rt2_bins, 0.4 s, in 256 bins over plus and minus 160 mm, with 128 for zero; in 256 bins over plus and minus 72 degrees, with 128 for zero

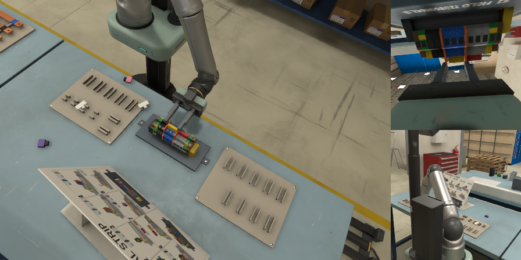R 418 455 104, 99 1 -10, -1 100 0, 41. Base. Camera 811 676 840, -48 -18 -86, -52 85 12

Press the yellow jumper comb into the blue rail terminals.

0 128 128 132 128 128 128 159 128 128 128
